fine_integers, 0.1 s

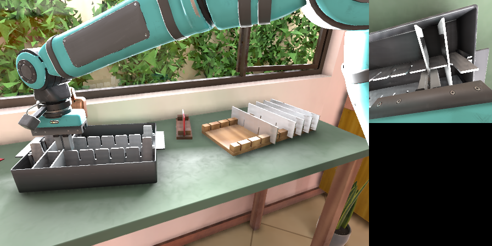R 722 494 791, 0 0 -100, 45 89 0, 2. Camera 153 513 1103, 76 -50 -41, -55 -84 0
72155,49425,79107,7221,30565,23,244

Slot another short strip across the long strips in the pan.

72245,49406,78932,7220,30576,3,1844
